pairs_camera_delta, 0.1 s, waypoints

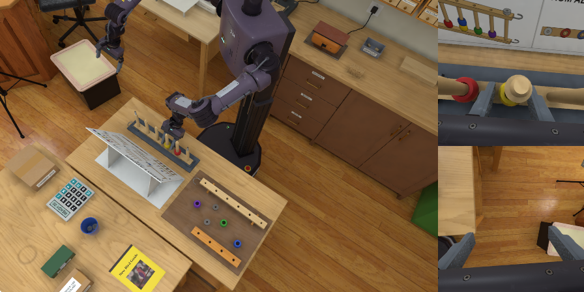R -546 -411 1542, -41 51 76, -80 -59 -3, 110. L -263 -8 1594, -38 77 51, -82 -54 21, 45. Base. Camera 2326, 9 -47 -88

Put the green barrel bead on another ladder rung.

R: position x=+0 y=+1 z=+0 rotation rx=-0.2 ry=+0.2 rz=-0.2 | L: position x=+7 y=-14 z=-10 rotation rx=+0.1 ry=+0.3 rz=-0.1 | base forward=+0 left=+0 turn_left=+0.0
